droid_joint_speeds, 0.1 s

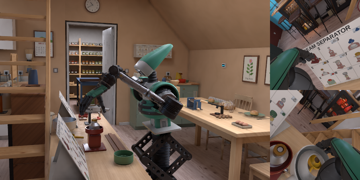R joints 136 50 -110 129 79 -69 74, 439 -89 262, 1 1 -100, 99 15 1, 96, tips 15 -14 122, 21 110 123, 4 108 124, -13 104 122, -28 102 104. L joints 81 79 -44 109 74 -90 36, 490 391 329, 0 0 -100, -98 -20 0, 96, tips 15 12 123, 21 -106 124, 4 -106 125, -13 -107 122, -28 -104 102. Torso joints 243. Base. Camera 627 1655 598, -26 -96 -12, -96 26 2

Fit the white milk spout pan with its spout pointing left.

[0.03, -1.13, 0.11, -0.58, 0.36, -0.75, 1.60, 0.03, 0.000, 0.000, 0.000, 0.000, 0.000, 0.000, 0.000, 0.000, 0.000, 0.000, 0.000, 0.000, 0.000, 0.000, 0.000, 0.02, -0.01, 0.01, 0.00, 0.00, -0.02, 0.00, 0.00, 0.000, 0.000, 0.000, 0.000, 0.000, 0.000, 0.000, 0.000, 0.000, 0.000, 0.000, 0.000, 0.000, 0.000, 0.000, -0.005, 0.000, 0.000, 0.00]
